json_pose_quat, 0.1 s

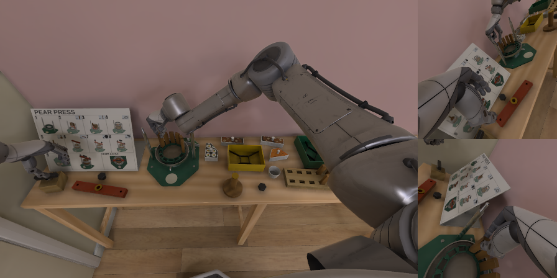R 731 48 1002, 5 3 -100, 74 67 6, 0, tips 17 38 133, 18 60 135, 7 49 68, -11 46 60. L 607 402 1057, 0 0 -100, -72 70 0, 48, tips 13 -18 134, 24 -83 136, 6 -83 135, -11 -84 131. Base. Head -15 48. Camera 133 -18 1598, 64 -17 -75, -26 -97 0
{"right": {"position": [0.731, 0.048, 1.002], "rotation": [0.016, 0.407, 0.913, 0.023], "gripper": 0.000, "thumb": [0.017, 0.038, 0.133], "index": [0.018, 0.060, 0.135], "middle": [0.007, 0.049, 0.068], "ring": [-0.011, 0.046, 0.060]}, "left": {"position": [0.607, 0.402, 1.057], "rotation": [0.002, 0.390, -0.921, 0.000], "gripper": 0.048, "thumb": [0.013, -0.018, 0.134], "index": [0.024, -0.083, 0.136], "middle": [0.006, -0.083, 0.135], "ring": [-0.011, -0.084, 0.131]}, "base": [0.000, 0.000, 0.000], "head": [-0.263, 0.839]}

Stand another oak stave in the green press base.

{"right": {"position": [0.731, 0.048, 1.001], "rotation": [0.020, 0.403, 0.915, 0.028], "thumb": [0.021, 0.071, 0.118], "index": [0.023, 0.029, 0.118], "middle": [0.007, 0.048, 0.068]}, "left": {"position": [0.606, 0.402, 1.057], "rotation": [0.002, 0.390, -0.921, -0.001]}, "head": [-0.260, 0.838]}
